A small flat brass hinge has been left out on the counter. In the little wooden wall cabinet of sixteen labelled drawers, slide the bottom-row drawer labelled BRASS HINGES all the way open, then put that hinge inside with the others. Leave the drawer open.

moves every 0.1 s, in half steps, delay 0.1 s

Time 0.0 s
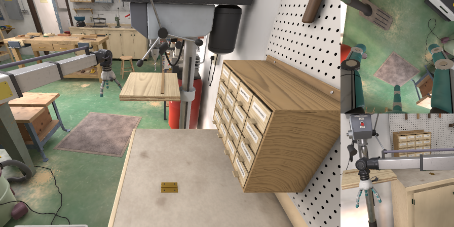C531 R398630533500600500400500497142t500418647i571541647m429541647e387568511

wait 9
R500500496
R499500477504506498500t500504500i497498500m503498500
R497500451509512496500t500507500i494497500m506496500
R496498422516518496500t500510500i491495500m509495500
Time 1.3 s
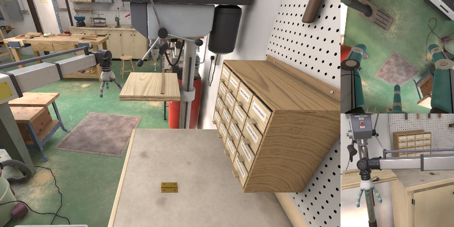C531 R397630529501600503400501501140t500422647i568539647m432539647e386568505

R496496402519524494500t500510500i491495500m509495500
R500494385524530495500t500509500i491495500m509495500
R505492375526532494500t500507500i491495500m509495500
R510490368526534494500t500505500i491495500m509495500
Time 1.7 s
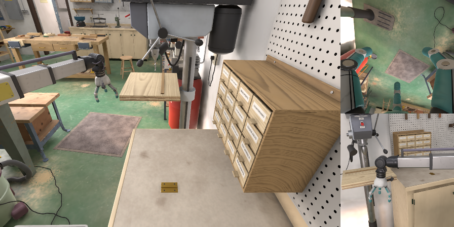C531 R398628507507598518402503521115t500434647i557533647m443533647e381568474

R517488369526536496500t500505500i491495500m509495500
R523486373526538496500t500506500i491494500m509495500
R531484375527538497500t500507500i491494500m509495500
R538482378525540498500t500508500i491494500m510494500
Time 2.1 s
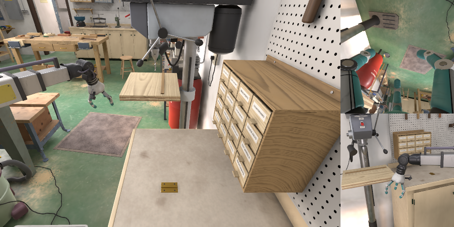C531 R403625481516593533411499546095t500441647i546526647m454527647e378568440

R545480380525540498500t500508499i490495497m510494497
R555480386523540499500t500508499i490494493m510494493
R563480390523540497500t500508500i490494490m510494490
R571480395523542497500t500509499i495497494m504497494
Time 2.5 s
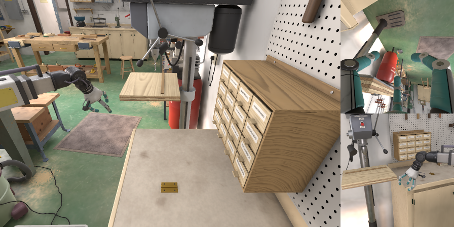C531 R414621458527586542428490568068t500450646i533519641m467519641e380568413

R575478398523542497500t500510495i496498494m504498494
R580478404523542499500t500511491i497499495m503499495
R584476409525542498500t500509490m503499496
R590474413524544496500t500505494
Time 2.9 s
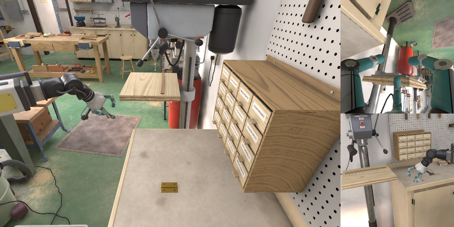C531 R430616438541578547450476584052t500464638i529517634m471517634e385568395

R592472414526544496500t500502497
R595470420526544496500t500502498
R597468425528542495500t500502502i496497499m504497499
R599466431529542492500t500499501i500500501m499500500
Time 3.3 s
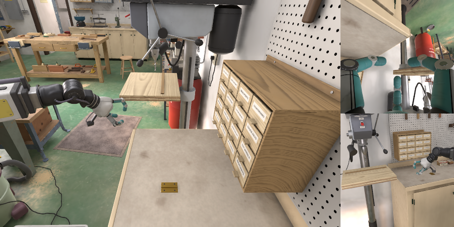C531 R450610421557568546476461589049t500467635i528516633m472516634e392568382

R601464436529542492500t500501499i500499500m500499500
R605462439531540491500i502501500m498501500
R607462445531538491500t500501498i501501500
R608460447533536491500
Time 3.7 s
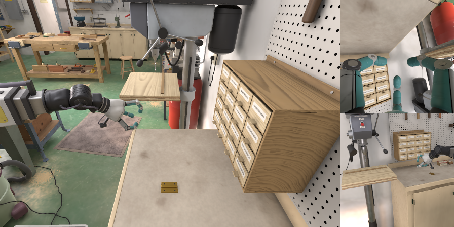C531 R472602408572555541498442582049t500467634i528516633m472516633e404568375

R609460449533536491500
R608460447535534490500
R608460447535534490500
R607460445536534492500
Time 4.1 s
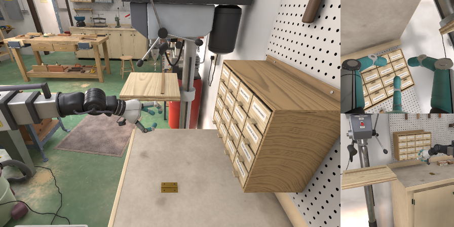C531 R495594397584541534512424564049t500467634i528517634m471516633e418568370

R607460445536534492500
R606460443535532490500
R607462440535532490500
R607464439537532489500
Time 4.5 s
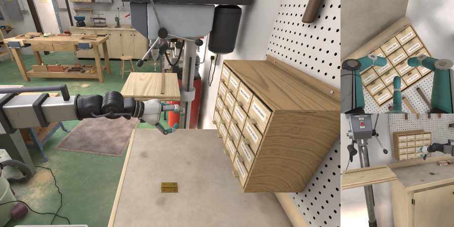C531 R517586385593529522519410539049t500467634i528517634m471516633e435568367

R602466438537532489500
R589468444534528488500
R577472451530524490500
R561478460525518492500
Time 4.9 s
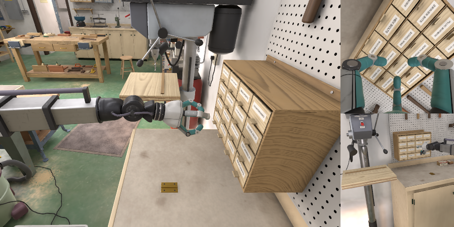C531 R536579373598519509517402513049t500467634i528517634m471516633e451568364

R547484468518514492500
R533488475513510495500
R523492482509508496500
R511496491506504498500
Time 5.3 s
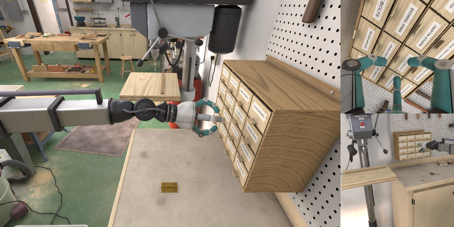C531 R544577368599514504514401502049t500467634i528517634m471516633e458568363

hold
hold
hold
R500508500e500508500
R500520500e500520500
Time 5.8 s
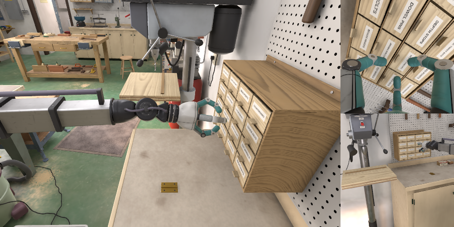C531 R545577368599514503514401501049t500467634i528517634m471516633e459568363

R500534500e500534500
R500546500e500542500
R500556500e500546500
R500560500e502548499
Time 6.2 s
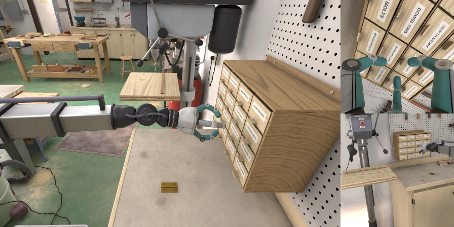C531 R545584368599514503514401501049t500467634i528517634m471516633e459577363

R500558500e500546500
R500554500e500546500
R500550500e500546500
R500550500e500546500
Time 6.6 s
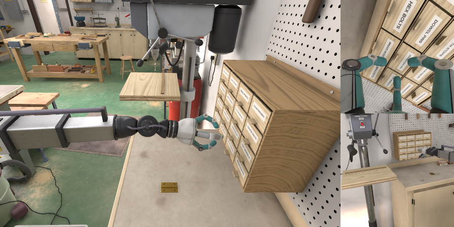C531 R545595368599516503516401501049t500467634i528517634m471516633e459587363

R500554500e500546500
R500554500e500546500
R500552500e500546500
R498546501e498546501
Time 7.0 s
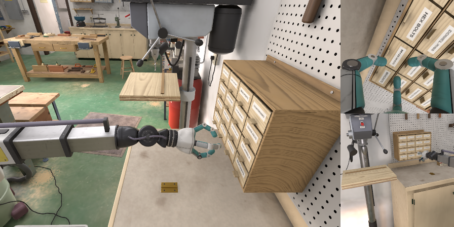C531 R545605368599516503516401501049t500467634i528517634m471516633e459597363

R498538501e498546501
R500524500e498530501
hold
hold
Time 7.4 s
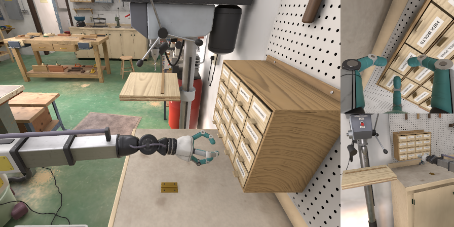C531 R545612368599514503514401501049t500467634i528517634m471516633e459603363

hold
hold
R511502500t500501498i499499499m501500499
R524502496t500504498i496498499m504498499
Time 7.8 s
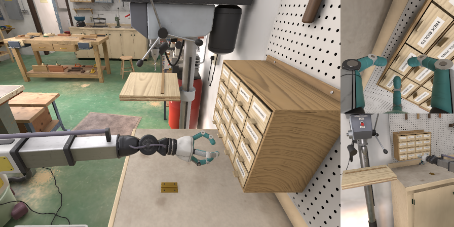C531 R545611368599514503514401501049t500467634i528516633m472516633e459603363

R540502497t500505499i496497499m505498499
R544500497i496498500m504498500
R540500498i496497500m504497500
R532500500i496497500m504497500
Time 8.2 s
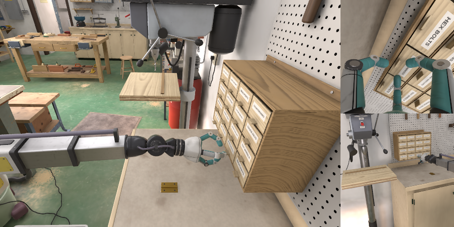C531 R553612367599514503514401501039t500472633i524514633m476514633e468603362

R522500500t500504500i496497500m504497500
R513500501t500505500i495498500m504498500
R507500501i495498500m504498500
R504500500t500504500i495498500m504498500
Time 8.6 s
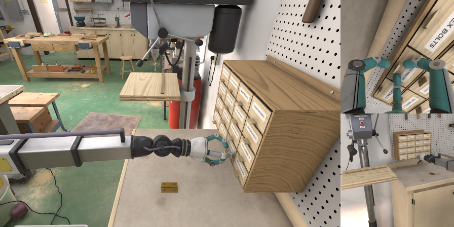C531 R557612367599514503514401501029t500476633i518511633m481511633e471603362

Rt500504500i496497500m504498500
R502500499t500504500i496497500m504498500
Rt500504500i496497500m504498500
Rt500504500i496498500m504498500
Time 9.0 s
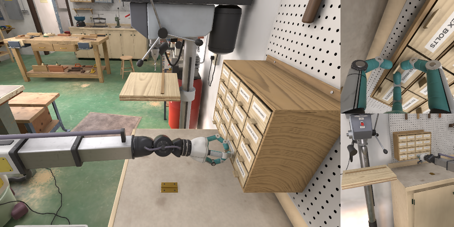C531 R557612367599514503514401501018t500481633i514508633m485508632e471603362

Rt500504500i496498500m504498500
Rt500505500i496498500m504498500
Rt500505500i496497500m504498500
R500502500t500505500i496497500m504497500
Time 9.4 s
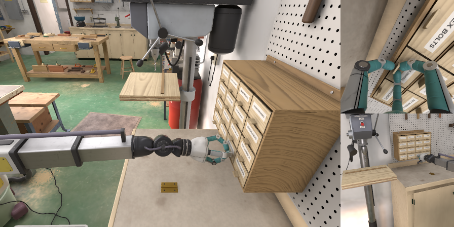C531 R557611367599514503514401501009t500486633i510507633m490507633e471603362

R496502500t500505500i495497500m504497500
R488502498t500500499i495496499m504497499
R473502498i495495499m505496499
R459500500t500503498i497496497m503496497
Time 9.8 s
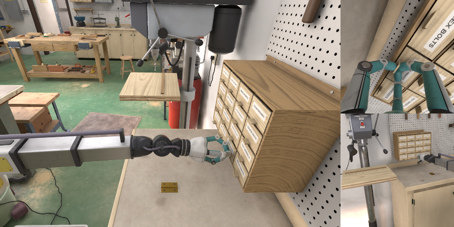C531 R555611367599514503514401501005t500488633i507507635m492507634e469603362

R445502499t500508496i492493492m507494493
R436502498t500512493i488491487m512491488
R428502497t500512492i487489486m513490487
R425502496
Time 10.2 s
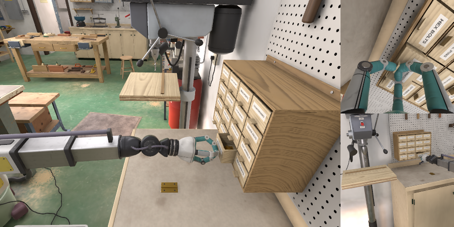C531 R543611367599514503514401501002t500490633i505506633m494506632e457603362

R428502497i488490488m512490489
R436502498
R449502497
R461502499
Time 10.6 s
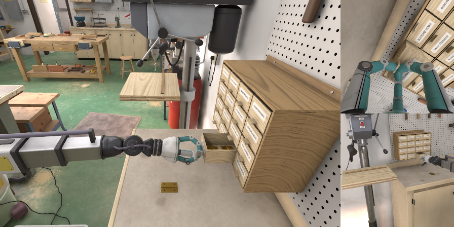C531 R529611366599514503514401501002t500490633i505506633m494506632e444603361

R471502499
R478502498
R485502500
R489502500
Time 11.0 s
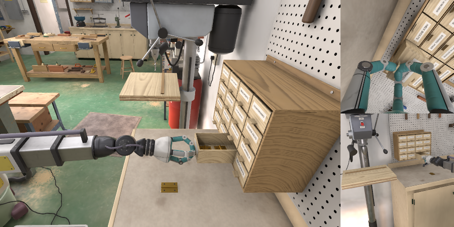C531 R525611366599514503514401501002t500490633i505506633m494506632e439603361

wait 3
Rt500509494i490491490m510492491
R500502500t500502497i498496495m502496496
Rt500495499i507501499m493501499
R497502499t500492500i511503500m490503500
R491502499t500492501
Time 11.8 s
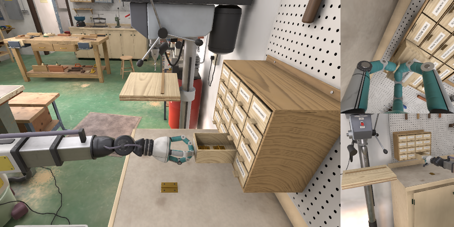C531 R524611366599514503514401501006t500487632i508507631m492507631e438603361

R487500499t500495501i508503501m493503502
R478500500i503501500m497501501
R474500500
R474500500t500501500i499500500
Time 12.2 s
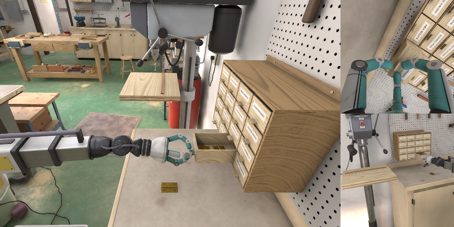C531 R521612366599514503514401501022t500481633i517509632m484509633e434603360

R480500499t500501500
hold
R496500502
hold
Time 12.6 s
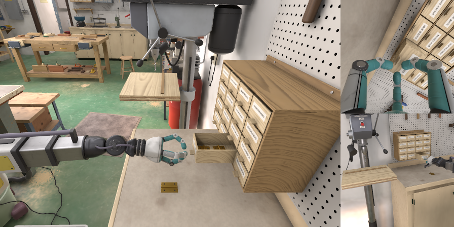C531 R517612366599514503514401501021t500482633i516510632m484509633e432603360

hold
hold
R500490500e501490502
R500474500e501474502
R500456500e501460502
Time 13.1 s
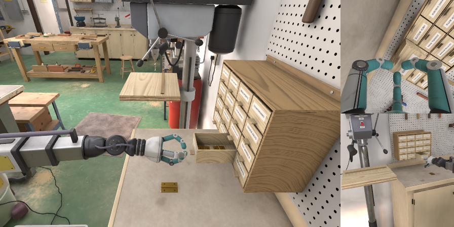C531 R517610366599514503514401501021t500482633i516509632m484509633e432601360

R500446500e501454502
R500440500e500452500
R500442500e500452500
R500448500e501454502
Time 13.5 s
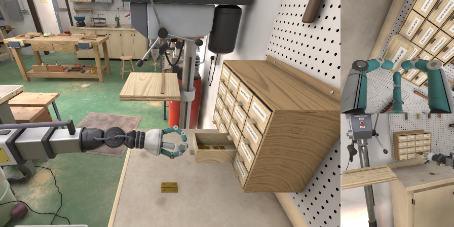C531 R517600366599512503512401501021t500482633i516510632m484509633e432591360

R500462500e501454502
R500480500e501472502
Re501490502
hold
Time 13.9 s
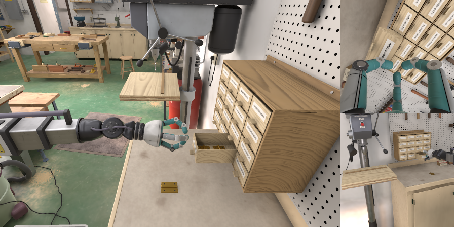C531 R517593366599514503514401501021t500482633i516510632m484509633e432585360

hold
hold
R497508499492500506500
R494520496482498509500
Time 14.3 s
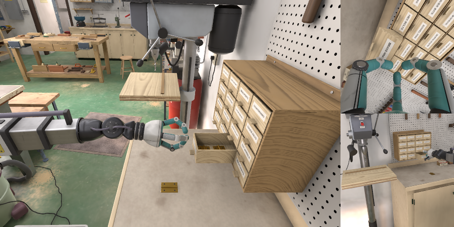C531 R517594366599515503515401502021t500482633i516510632m484509633e432585361

R489532494474494515500
R485542491467492520500
R484546492460490523500
R484550492457488526500
